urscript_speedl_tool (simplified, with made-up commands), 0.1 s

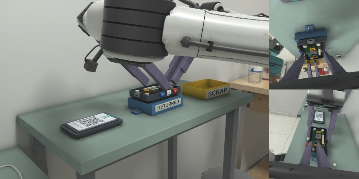R 101 178 779, -54 71 -46, -65 0 76, 18. L 51 184 756, 55 69 47, -65 0 76, 73. Base. Camera 257, -1 26 97, 100 3 0

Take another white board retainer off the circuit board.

right: speedl(in_tool([-0.026, 0.002, 0.022, 0.00, 0.00, 0.00]), a=5)
right: rq_move(220)
left: speedl(in_tool([0.000, 0.000, 0.000, 0.00, 0.00, 0.00]), a=5)
left: rq_move(109)
set_base([0.000, 0.000, 0.00])
